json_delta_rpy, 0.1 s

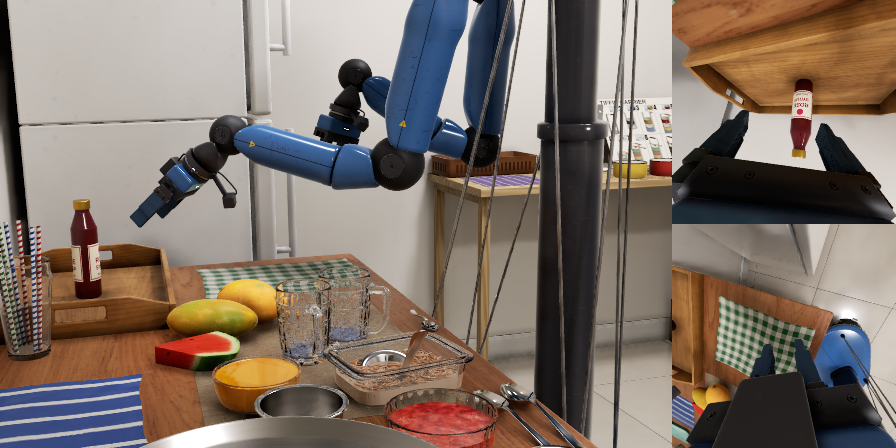R 418 -85 965, 29 11 -95, -46 -85 -24, 31. L 638 283 923, 73 13 -67, -17 99 1, 94. Base. Camera -227 1547 1176, 35 -92 -18, -94 -35 -2

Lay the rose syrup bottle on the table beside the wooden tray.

{"left": {"position": {"x": 5.2, "y": 14.4, "z": -7.3}, "rotation": {"roll": 0.3, "pitch": -3.4, "yaw": 0.5}}}
